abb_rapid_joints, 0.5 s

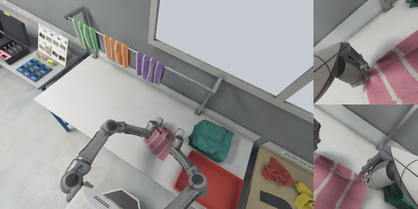R joints 82 40 -106 82 37 -40 99, 813 -118 85, 12 9 -99, 99 -1 12, 0, tips 19 52 131, 27 62 136, 5 60 134, -11 55 131. L joints 77 28 -101 68 41 -44 90, 829 65 36, 9 -1 -100, -100 0 -9, 0, tips 19 -50 131, 22 -65 136, 7 -62 135, -12 -57 131. Torso joints 731. Base. Camera 165 -131 1461, 50 20 -84, 51 -85 11
T_ROB_R: MoveAbsJ [81.8,40.4,-105.7,82.2,37.1,-39.9,99.2], vmax, fine, tool0;
T_ROB_R: g_MoveTo 0.0;
T_ROB_R: Set_thumb [19.1,52.2,130.7];
T_ROB_R: Set_index [26.8,62.0,136.1];
T_ROB_R: Set_middle [5.3,59.9,134.0];
T_ROB_R: Set_ring [-11.2,55.2,131.1];
T_ROB_L: MoveAbsJ [77.0,27.7,-100.6,67.9,40.8,-44.3,89.9], vmax, fine, tool0;
T_ROB_L: g_MoveTo 0.0;
T_ROB_L: Set_thumb [18.7,-49.7,130.8];
T_ROB_L: Set_index [22.3,-64.7,135.8];
T_ROB_L: Set_middle [6.7,-61.6,134.7];
T_ROB_L: Set_ring [-11.7,-56.7,131.2];
Set_torso [731.5];
Set_base [0.0,0.0,0.0];

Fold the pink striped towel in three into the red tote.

T_ROB_R: MoveAbsJ [82.6,45.8,-103.6,92.6,29.6,-45.5,104.0], vmax, fine, tool0;
T_ROB_R: Set_thumb [22.1,82.2,111.7];
T_ROB_R: Set_index [20.0,35.4,123.0];
T_ROB_R: Set_middle [5.4,50.8,129.5];
T_ROB_R: Set_ring [-11.2,55.1,131.1];
T_ROB_L: MoveAbsJ [79.9,36.7,-98.5,85.5,34.1,-51.1,98.2], vmax, fine, tool0;
T_ROB_L: Set_thumb [21.6,-79.2,113.5];
T_ROB_L: Set_index [21.1,-37.5,123.5];
T_ROB_L: Set_middle [6.1,-50.2,129.2];
T_ROB_L: Set_ring [-11.7,-56.0,131.2];
Set_torso [730.1];
Set_base [-0.1,0.0,0.0];
